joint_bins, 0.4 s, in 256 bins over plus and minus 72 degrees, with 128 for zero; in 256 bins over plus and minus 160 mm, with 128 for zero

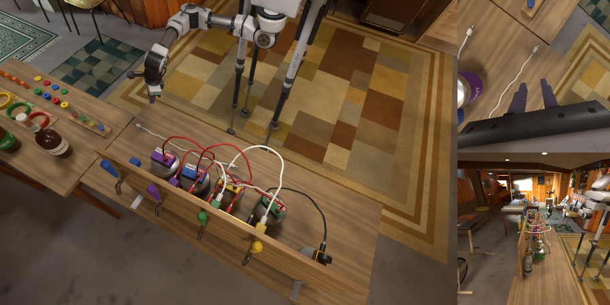R joints 83 90 -85 99 -107 94 56, 693 -357 263, 9 -29 -95, -67 -72 15, 28. Torso joints 664. Base. Camera 1187 250 1085, -44 -17 -88, -45 89 5

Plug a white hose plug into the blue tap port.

114 119 115 113 101 128 184 66 128 128 128 128
